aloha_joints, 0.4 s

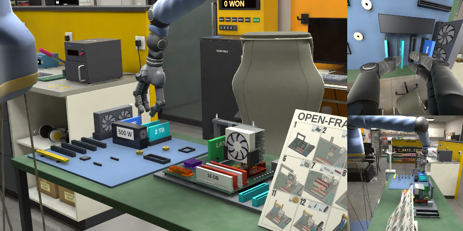R joints 85 39 -106 91 -57 -1 77, 837 -180 131, 10 22 -97, 42 88 24, 20, tips 0 -22 176, 15 21 178, -15 21 178. Torso joints 917. Base. Camera -961 -948 577, 91 34 -24, 34 -94 -4
[1.487, 0.673, -1.850, 1.590, -1.003, -0.020, 1.345, 0.13, 0.000, -0.022, 0.176, 0.015, 0.021, 0.178, -0.015, 0.021, 0.178, 0.917, 0.000, 0.000, 0.000]

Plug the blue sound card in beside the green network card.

[1.459, 0.606, -1.819, 1.523, -0.977, -0.020, 1.347, 0.13, 0.000, -0.022, 0.176, 0.015, 0.021, 0.178, -0.015, 0.021, 0.178, 0.917, 0.000, 0.000, 0.000]
